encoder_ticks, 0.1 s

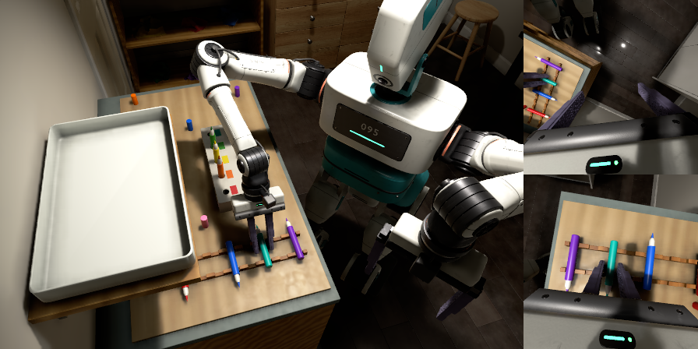R joints 118 38 -122 113 -81 48 16, 470 -93 28, 22 30 -93, 80 -60 0, 31. L joints 141 30 -125 70 -49 101 -149, 492 246 281, 0 0 -100, 0 100 0, 128. Torso joints 234. Base. Camera 865 202 929, -51 -39 -77, -61 79 0
3392,2483,656,3335,1131,2596,2233,31,3654,2386,629,2841,1495,3202,347,128,234,0,0,2048

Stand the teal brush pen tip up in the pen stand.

3392,2484,656,3334,1132,2597,2231,0,3654,2386,629,2840,1495,3202,347,128,234,0,0,2048
